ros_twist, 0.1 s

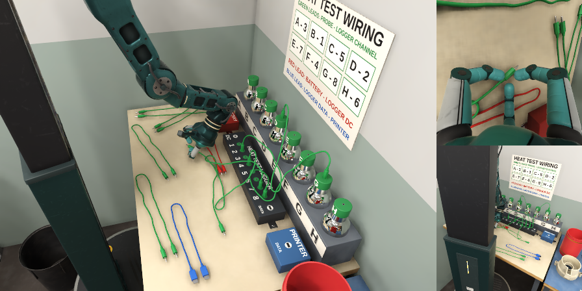R 323 75 14, -19 54 -82, 68 68 29, 20, tips 0 -18 137, 16 9 137, -16 9 136. Base. Camera -55 -745 797, 39 65 -65, 86 -51 1

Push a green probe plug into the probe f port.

twist: {linear: {x: -0.002, y: 0.003, z: -0.026}, angular: {x: 0.00, y: 0.00, z: 0.00}}
gripper: {position: 0.020}
thumb: {thumb_x: 0.000, thumb_y: 0.000, thumb_z: 0.000}
index: {index_x: 0.000, index_y: 0.000, index_z: 0.000}
middle: {middle_x: 0.000, middle_y: 0.000, middle_z: 0.000}
cmd_vel: {linear: {x: 0.000, y: 0.000}, angular: {z: 0.00}}
